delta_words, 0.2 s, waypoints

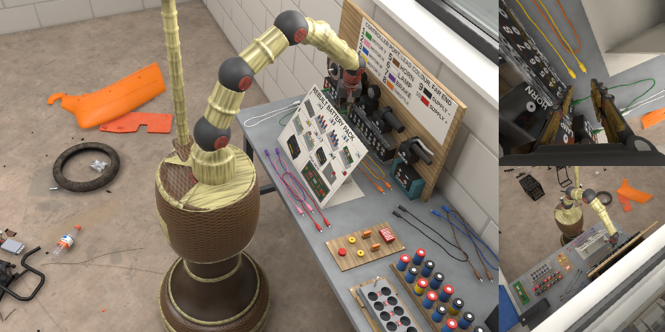R 412 1359 1624, 0 99 17, -100 -1 5, 39. Base. Camera 1483, 1 72 69, 100 -1 0

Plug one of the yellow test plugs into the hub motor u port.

R right 1 down 8 near 17 ccw 16 B500500500
